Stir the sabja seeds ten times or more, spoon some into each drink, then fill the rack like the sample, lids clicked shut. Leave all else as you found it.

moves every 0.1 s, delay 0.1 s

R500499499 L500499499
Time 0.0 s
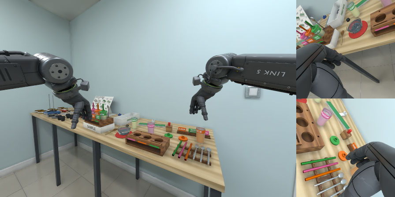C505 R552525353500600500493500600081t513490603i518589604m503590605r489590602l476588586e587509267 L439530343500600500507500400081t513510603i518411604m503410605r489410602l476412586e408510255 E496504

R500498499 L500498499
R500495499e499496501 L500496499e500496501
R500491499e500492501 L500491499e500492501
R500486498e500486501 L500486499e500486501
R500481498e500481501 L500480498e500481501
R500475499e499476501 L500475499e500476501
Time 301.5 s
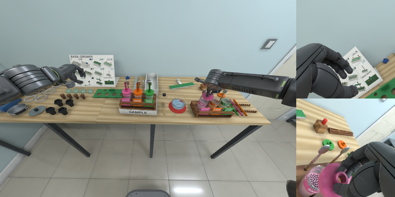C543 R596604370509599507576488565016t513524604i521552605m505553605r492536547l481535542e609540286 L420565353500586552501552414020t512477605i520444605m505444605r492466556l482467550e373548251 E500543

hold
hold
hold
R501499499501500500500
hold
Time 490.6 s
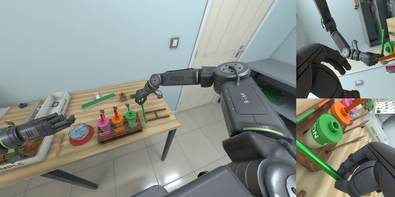C543 R488612361495596529403502475005t513529604i520547605m507547605r492535547l482535543e574543324 L420583308524537590404526515036t512485604i520436605m506436605r492466555l482467549e375566200 E480543

R479441467521501506500e509460487
R474444477522502506500e499469491
R470448488523502506500e491477496
R466453500524503506500e483484501
R463457508524502506500
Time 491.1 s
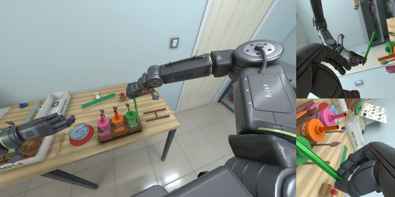C543 R479591354490584554402502478005t513529604i520547605m507547605r492535547l482535543e575531321 L420583308524537590404526515036t512485604i520436605m506436605r492466555l482467549e375566200 E480543

R460461515525503506500
R460464519524502506500
R463468519522502506500t503522490i498491496r500501499
R470474516518502505500
R481483510512501504500
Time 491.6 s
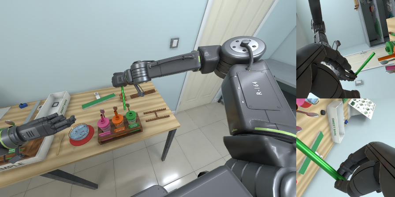C543 R463576361486561578402501482005t514529604i520548605m507547605r492536547l482535543e565530323 L420583308524537590404526514036t512485604i520436605m506436605r492466555l482467549e376566200 E480543

R491491505507501502500
hold
hold
hold
hold
hold
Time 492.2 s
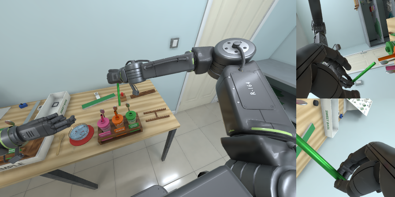C543 R459573363486554583401500483005t514530604i520548605m507547605r492536547l482535542e561531324 L420583308524537590404526514036t512485604i520436605m506436605r492466555l482467549e376566200 E480543

R502500500
R503500500
hold
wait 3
B499503496
B498512484
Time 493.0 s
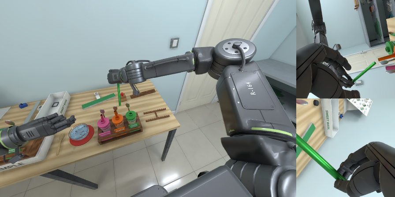C543 R459573363486554583401500483005t514530604i520548605m507547605r492536547l482535542e561531324 L420583308524537590404526514036t512485604i520436605m506436605r492466555l482467549e376566200 E480543

B497525466
B495538450
B494547438
B494553432
B495553430
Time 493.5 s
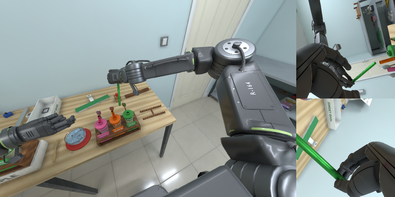C543 R459573363486554583402500483005t514530604i520548605m507547605r492536547l482535542e560531322 L420583308523537590404526514036t512485604i520436605m506436605r492466555l482467549e372566202 E480543

B495549435
B495541445
B496530459
B498517477
hold
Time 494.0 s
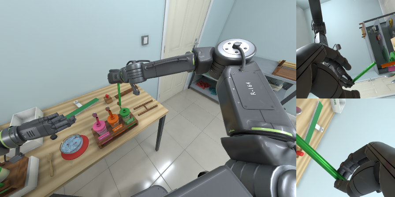C543 R460573363486554583401501483005t514530604i520548605m507547605r492536547l482535542e563531325 L421584308524537590405526515036t512485604i520436605m506436605r492466555l482467549e376567202 E480543

hold
hold
hold
hold
hold
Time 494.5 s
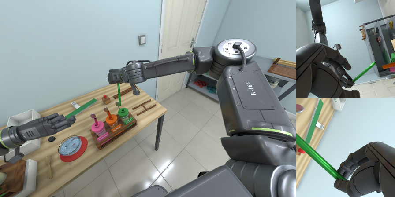C543 R459573363486555583401500483005t514530604i520548605m507547605r492536547l482535542e560531324 L420583308524537590404526514036t512485604i520436605m506436605r492466555l482467549e375566200 E480543

hold
hold
hold
R502512500500499499500
R501524501500498498500
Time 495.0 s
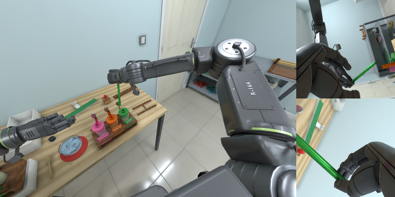C543 R459573363486554583401500483005t514530604i520548605m507547605r492536547l482535542e561531324 L420583308524537590404526514036t512485604i520436605m506436605r492466555l482467549e375566200 E480543

R500535502500497497500
R500537503500497497500
R501530505
R501521507
R501511505500499499500
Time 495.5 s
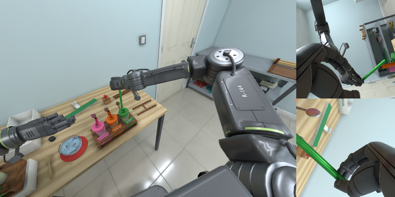C543 R459585364485555582402504480005t514530604i520548605m507547605r492536547l482535542e560538327 L420583308524537590404526514036t512485604i520436605m506436605r492466555l482467549e376566200 E480543

Rt501522491m497488494
hold
hold
hold
hold
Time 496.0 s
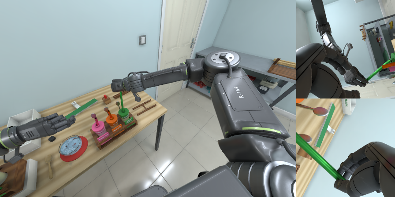C543 R459588366485555582402505479005t514529604i520548605m506547605r492536547l482535542e559540327 L420583308524537590404526514036t512485604i520436605m506436605r492466555l482467549e376566200 E480543

R501498499
hold
hold
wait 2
R500500500
R500500500500499499500
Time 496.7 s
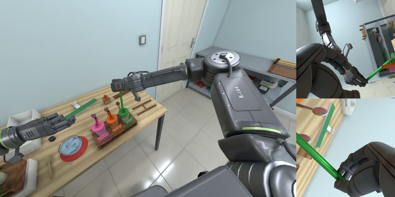C543 R459587366485555582402505479005t514529604i520548605m506547605r492536547l482535542e559539327 L420583308524537590404526514036t512485604i520436605m506436605r492466555l482467549e376566200 E480543

R500501501
R500501502
R500502502
R500502502
R501502502
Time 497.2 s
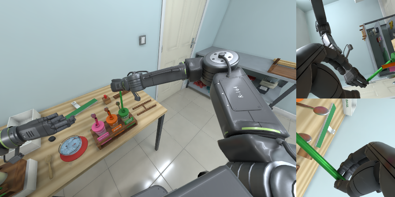C543 R458588366485555582403506478005t514529604i520548605m506547605r492536547l482535542e558539327 L420583308524537590404526514036t512485604i520436605m506436605r492466555l482467549e376566200 E480543

R502501503
R502501503
R501501501
R502499495505500500500
R503497488511500501500
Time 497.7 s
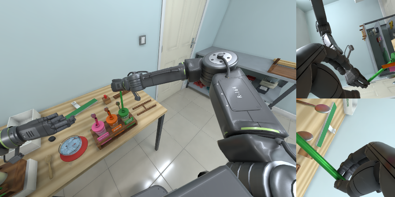C543 R458589368485555582403506478005t514529604i520548605m506547605r492536547l482535542e558540327 L420583308524537590404526514036t512485604i520436605m506436605r492466555l482467549e376566200 E480543

R505494481517500503500t500522491i498491497m498489495
R505493477520500504500
R506493475522500504500e507522502
R506495475522500504500e503520501
R505496474522500504500e501520502
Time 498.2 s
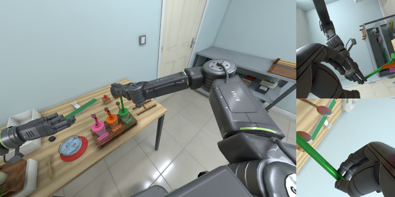C543 R459587360483534592402507480005t513530604i520548606m505547606r492536547l482535542e561547328 L420583308524537590404526515036t512485604i520436605m506436605r492466555l482467549e375566200 E480543

R505499474522500504500e500521502
R505500474521500504500e497522502
R506504475519500504500e496522501 Le500503501
R505504480515500504500
R504504485511500503500
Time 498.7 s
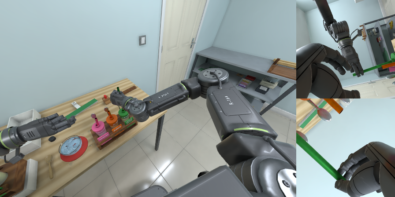C543 R461586351482506598402508482005t513530604i520548606m505547606r492536547l482535542e561555329 L420584308524537590404526514036t512485604i520436605m506436605r492466555l482467549e376566200 E480543

R502503490
R502502495
hold
R502500499501500500500
hold
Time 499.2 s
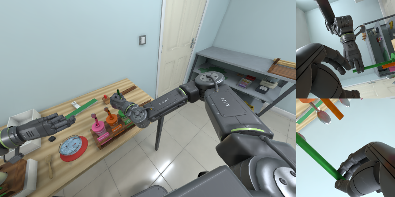C543 R462587348482498598402507482005t513530604i520548606m505547606r492536547l482535542e560559329 L420583308524537590404526514036t512485604i520436605m506436605r492466555l482467549e376566200 E480543

hold
hold
R502505499
R502512499
R502518499
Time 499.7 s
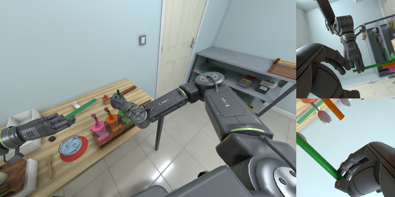C543 R462587348482498598402507482005t513530604i520548606m505547606r492536547l482535542e560559329 L420583308524537590404526514036t512485604i520436605m506436605r492466555l482467549e376566200 E480543

R502521499
R502522499
R502522499e496513499
R501521499e497513499
R501522499e495512499
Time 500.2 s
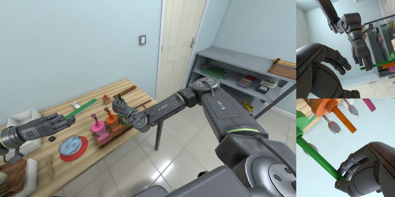C543 R462597348482498598402507482005t513530604i520548606m505547606r492536547l482535542e559565328 L420583308524537590404526514036t512485604i520436605m506436605r492466555l482467549e376566200 E480543

R501522499e497512499
R502522499e497514498
R501522499t500521491i498490495m499489494e496514498
R501521499e496513498
R501522499e495513498
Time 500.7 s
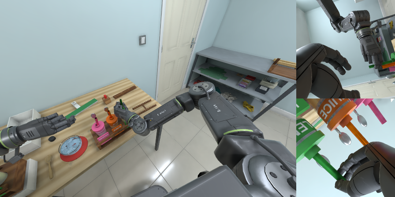C543 R462605348482498598402507482005t513530604i520548605m504547606r492536547l482535542e558570328 L420583308524537590404526514036t512485604i520436605m506436605r492466555l482467549e376566200 E480543

R502520499t500516494i499492497m501492496e496511498
R502515499500500501500t500506498i500497499m501497499
Rt500499500i500501500m500501500
Rt500499500i500502500
Rt500499500i499502500m499502500
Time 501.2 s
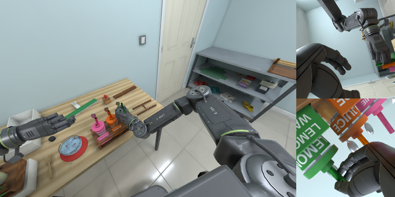C543 R462611348482498598402506482009t513527605i520550605m504548606r492536547l482535542e556574327 L420583308524537590404526514036t512485604i520436605m506436605r492466555l482467549e376566200 E480543

Rt500498500i500502500m500502500
Rt500495500i500505500m500507500r500499501l500500501
Rt500496500m501506500l500499503
Rr500499505l500499505
Rr500499504
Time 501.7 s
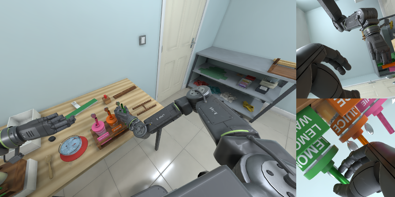C543 R462611348482498598402506482019t512523605i520555605m504555606r492535548l482534544e556574327 L420583308524537590404526514036t512485604i520436605m506436605r492466555l482467549e376566200 E480543

R501500500m501500499l500500502
Rr500498503l500500501
Rr500499503l500500501
Rr500500502
Rr500501502l501499502
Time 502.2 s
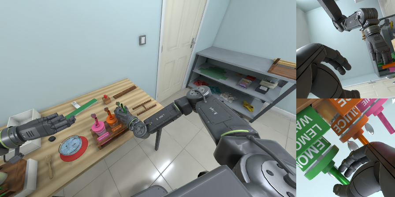C543 R462611348482498598402506482020t513523604i520555605m505555605r492533554l481534548e556574327 L420583308524537590404526514036t512485604i520436605m506436605r492466555l482467549e376566200 E480543

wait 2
R503492489 L494491493
R506482479e509506497 L487482486
R509467475499501502500e515501498 L480475480
R514457480497502504500e517492499 L478471478
R520459492493505508500 L477470478
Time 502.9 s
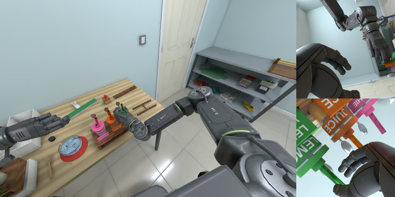C543 R463607343482498598402506482020t513523604i520555605m505555605r492534555l482533550e559575326 L417580305524537590404526514036t512485604i520436605m506436605r492466555l482467549e376560197 E480543

R526466504489507512500 L477471479
R530475511486509515500 L478472480
R533479515485509517500 L480474481
R534481515485509517500 L486481486
R534481515485509517500e532493490
